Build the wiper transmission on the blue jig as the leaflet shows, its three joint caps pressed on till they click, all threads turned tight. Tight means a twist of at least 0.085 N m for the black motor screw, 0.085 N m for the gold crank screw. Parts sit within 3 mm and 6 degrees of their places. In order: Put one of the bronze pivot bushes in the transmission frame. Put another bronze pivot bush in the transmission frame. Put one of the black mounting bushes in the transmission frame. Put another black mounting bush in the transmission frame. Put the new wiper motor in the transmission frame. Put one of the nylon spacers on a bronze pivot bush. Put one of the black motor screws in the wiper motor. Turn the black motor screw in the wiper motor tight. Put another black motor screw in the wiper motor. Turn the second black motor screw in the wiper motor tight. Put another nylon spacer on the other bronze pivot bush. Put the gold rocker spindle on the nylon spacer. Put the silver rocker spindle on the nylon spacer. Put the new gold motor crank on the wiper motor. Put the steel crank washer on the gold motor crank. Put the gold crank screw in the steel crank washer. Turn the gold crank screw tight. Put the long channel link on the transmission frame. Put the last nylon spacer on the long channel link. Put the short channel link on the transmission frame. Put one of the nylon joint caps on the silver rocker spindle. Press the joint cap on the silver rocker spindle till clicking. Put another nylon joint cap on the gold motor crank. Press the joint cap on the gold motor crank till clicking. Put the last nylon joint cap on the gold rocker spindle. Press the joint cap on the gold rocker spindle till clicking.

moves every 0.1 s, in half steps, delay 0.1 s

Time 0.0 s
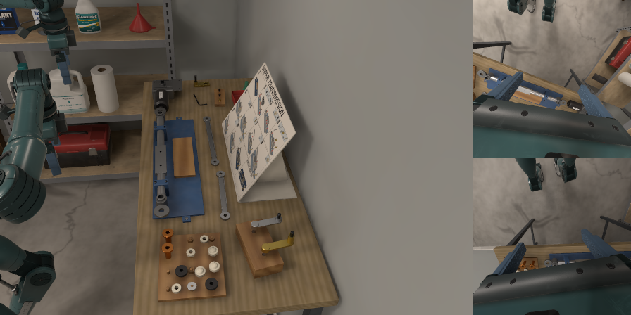C540 R391670449500600501467499595110e407628376 L381650520500600500466500594110e311608547

hold
R504500486
R511498464
R517498438
R523496418
R528496406
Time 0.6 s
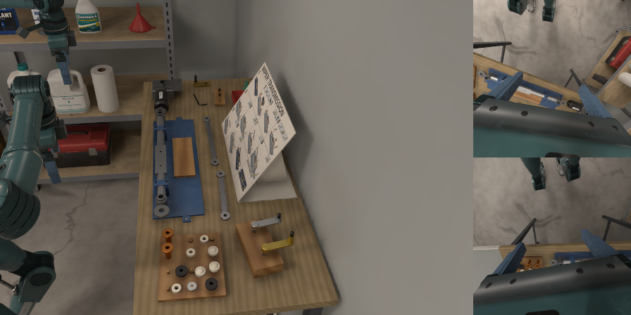C540 R394669439500600501467499594110e406630368 L381650520500600500466500594110e311608547

R530496403e475520404
R529496400e468522407
R529496400497500501500e465526412
R529498405e461526422
R526498413
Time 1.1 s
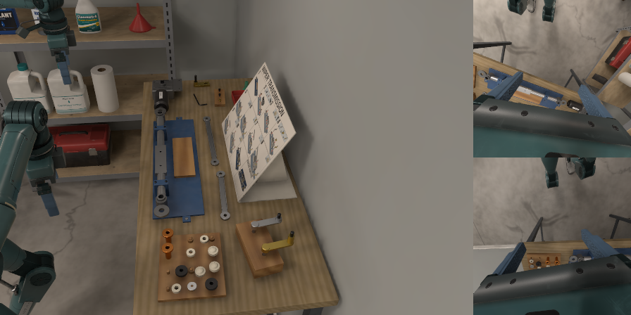C540 R402668413500600501467499594110e399636343 L381650520500600500466500594110e311608547

R521496428
R515498446
R510500469
R505500489
hold
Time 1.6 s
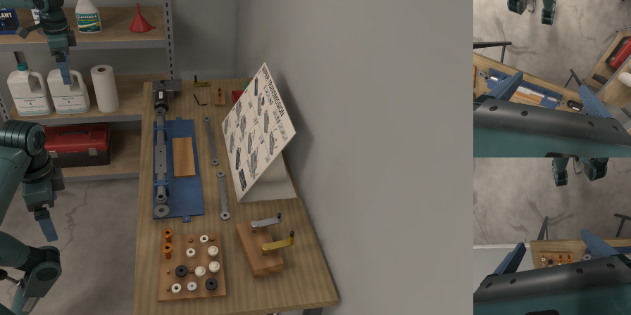C540 R406668397500600500467500594110e391642330 L381650520500600500466500594110e311608547

hold
hold
B502501497
B507503488
B515505475
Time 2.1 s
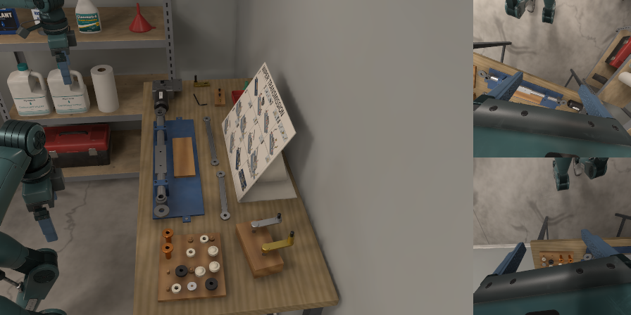C540 R407668397500600500468500595110e391642330 L382649520500600500467500594110e312608547

B522507463
B529509452
B534510443
R500500500 B539511435
B542512429
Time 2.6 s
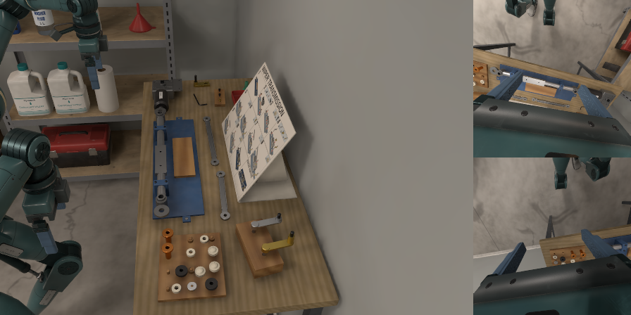C540 R412668389500600500485500599110e386642326 L409650514500600500483500599110e340608552

B545513425
B546513423
B545513424
B543513426
B541512430
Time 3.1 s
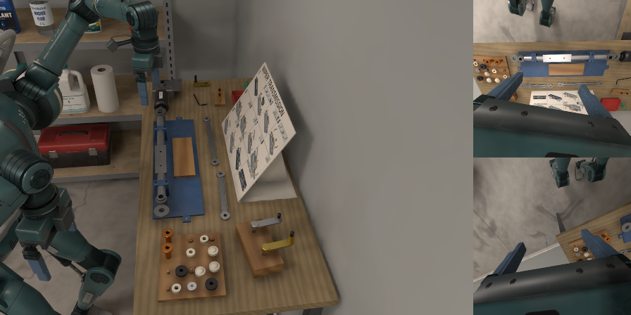C540 R418668374500600500513500599110e375642320 L450650495500600500512500599110e394608550

B538511436
B533510445
B527508455
B520506466
B513504477
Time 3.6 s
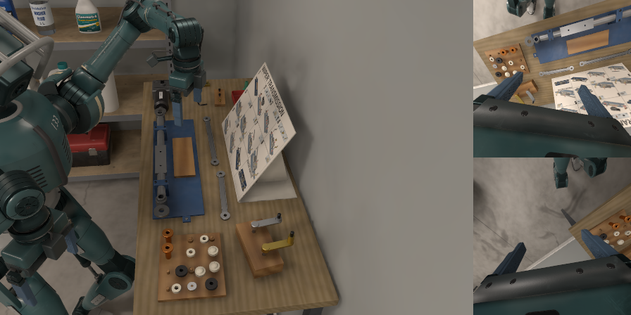C540 R419668361500600500534500594110e365642318 L476650473500600500533500595110e436608538

B506502489
hold
hold
hold
hold
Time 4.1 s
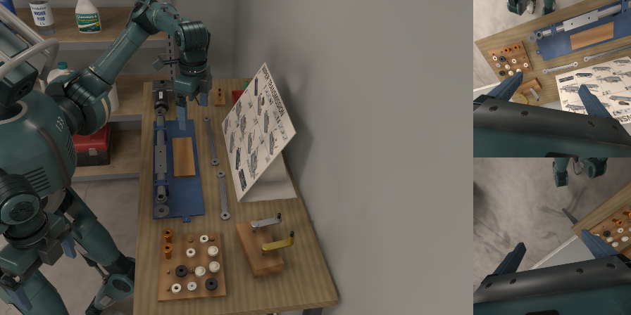C540 R418668360500600500537500593110e363642318 L479650469500600500535500593110e443608534

L495520485500508500460
L487542471500518500460
L481560455500526500460
L478570444500532500460
L475576435500536500460e526504458
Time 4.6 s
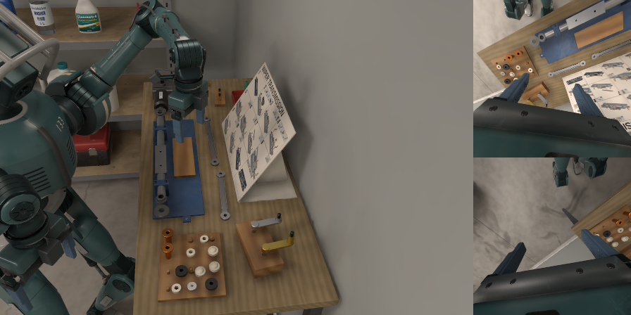C540 R418668360500600500537500593110e363642318 L476659462500600500549500587082e446610532

L472576431500536500464e527502449
L472576431500536500500e530506444
L472576431500536500500
L472578431500536500500
L473578434499536502500
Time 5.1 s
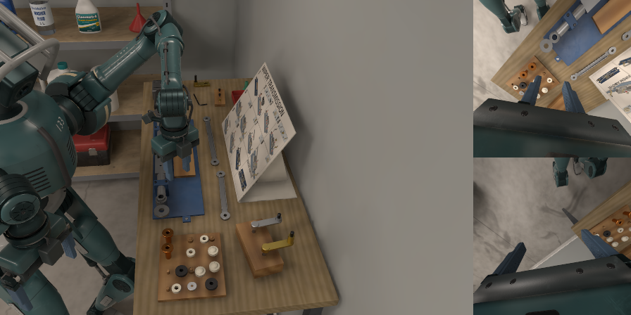C540 R419668360500600500537500593110e363642318 L468681443500600501576499565042e454612518

L474584439499536502500e528526433
L479588447498536499500e524528435
L485588460498534499500e525536445
L491584473500530500500e524540458
L497568486500520500500e517532473
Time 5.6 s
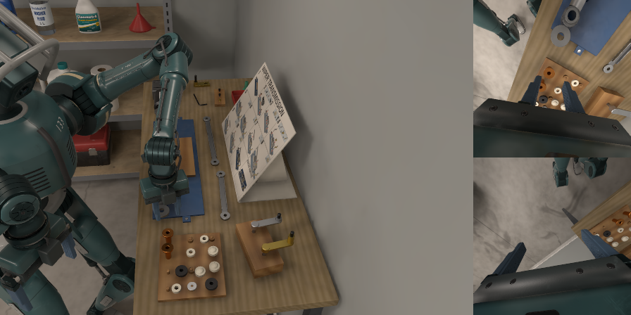C540 R418668359500600500537500593110e363642318 L462704429500600501593500537042e462620500

L499548497498512499500e511522486
L500524500
hold
L500500500
hold
L500502500
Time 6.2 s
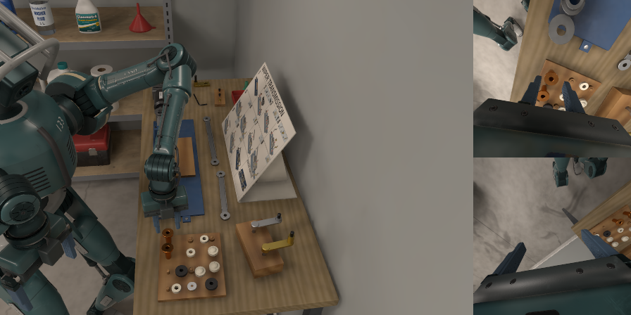C540 R419668359500600500537500593110e363642318 L462713428500600500596500529042e465625496

L500514500
L498526499499500502500
L498526499
L500520500
L500512500
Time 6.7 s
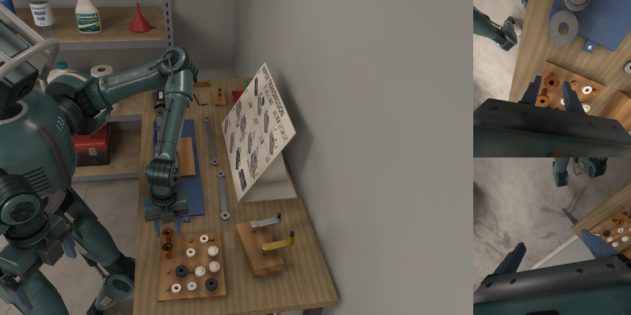C540 R419668359500600500537500593110e363642318 L462718428500600500596501529042e466627495

hold
hold
L500500500500500500460
L500500500500500500460
L500500500500500500460
hold
